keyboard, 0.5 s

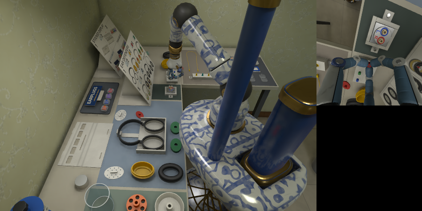R 92 785 1074, -1 100 0, -97 -1 26, 6, tips 0 -11 132, 9 5 132, -10 6 132. Base. Camera 843, 0 69 73, 100 0 0

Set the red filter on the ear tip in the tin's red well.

> a15 f5 s44 e14 x6
